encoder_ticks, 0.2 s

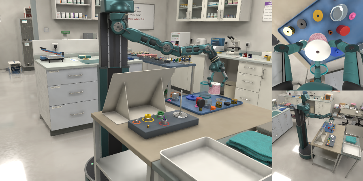R joints -64 62 35 -13 -59 -159, 380 576 132, 0 0 -100, -69 -72 0, 68, tips 0 -42 150, 37 21 150, -37 21 149. Torso joints 710. Base. Camera 1700 -431 508, -91 31 -26, 32 95 1
1315,2753,2450,1898,1371,238,68,0,-42,150,37,21,150,-37,21,149,710,0,0,2048

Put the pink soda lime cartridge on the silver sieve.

1315,2754,2430,1896,1390,243,53,0,-30,147,23,13,146,-21,12,145,730,0,0,2048
